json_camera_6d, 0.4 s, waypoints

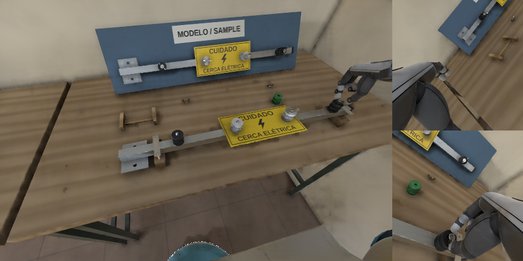R 442 -100 473, -1 62 79, 6 -79 62, 6, tips 6 31 123, 17 60 125, 6 44 71. L -410 0 255, 0 63 78, -2 78 -63, 96, tips 15 33 110, 21 -126 110, 4 -126 112. Base. Head -14 51. Camera 411, 0 -63 -78
{"right": {"position": [0.442, -0.100, 0.473], "rotation": [-0.998, -0.049, 0.030, 0.057, -0.786, 0.616], "gripper": 0.006, "thumb": [0.006, 0.031, 0.123], "index": [0.017, 0.060, 0.125], "middle": [0.006, 0.044, 0.071]}, "left": {"position": [-0.410, 0.000, 0.255], "rotation": [1.000, 0.014, -0.011, -0.018, 0.777, -0.629], "gripper": 0.096, "thumb": [0.015, 0.033, 0.110], "index": [0.021, -0.126, 0.110], "middle": [0.004, -0.126, 0.112]}, "base": [0.000, 0.000, 0.000], "head": [-0.247, 0.895]}

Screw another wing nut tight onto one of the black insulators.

{"right": {"position": [0.446, -0.099, 0.474], "rotation": [-0.979, -0.158, 0.129, 0.204, -0.771, 0.603], "gripper": 0.004, "thumb": [0.016, 0.032, 0.124], "index": [0.015, 0.060, 0.125], "middle": [0.006, 0.044, 0.072]}, "left": {"position": [-0.410, 0.000, 0.255], "rotation": [1.000, 0.014, -0.011, -0.018, 0.777, -0.629], "gripper": 0.096, "thumb": [0.015, 0.033, 0.110], "index": [0.021, -0.126, 0.110], "middle": [0.004, -0.127, 0.112]}, "base": [0.000, 0.000, 0.000], "head": [-0.245, 0.895]}
